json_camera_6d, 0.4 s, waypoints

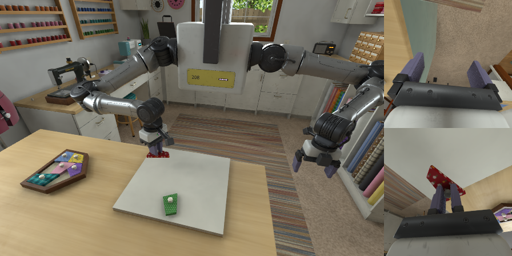R -143 85 720, -1 84 54, -60 42 -68, 14. L 420 144 639, -1 84 54, 97 14 -20, 94. Base. Camera 1398, 1 -84 -54
{"right": {"position": [-0.143, 0.085, 0.720], "rotation": [0.799, 0.330, -0.504, -0.602, 0.424, -0.677], "gripper": 0.014}, "left": {"position": [0.420, 0.144, 0.639], "rotation": [0.247, -0.517, 0.819, 0.969, 0.141, -0.204], "gripper": 0.094}, "base": [0.000, 0.000, 0.000]}

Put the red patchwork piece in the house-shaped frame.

{"right": {"position": [-0.240, 0.096, 0.702], "rotation": [0.350, 0.506, -0.788, -0.937, 0.178, -0.302], "gripper": 0.009}, "left": {"position": [0.420, 0.144, 0.639], "rotation": [0.247, -0.517, 0.819, 0.969, 0.139, -0.205], "gripper": 0.094}, "base": [0.000, 0.000, 0.000]}
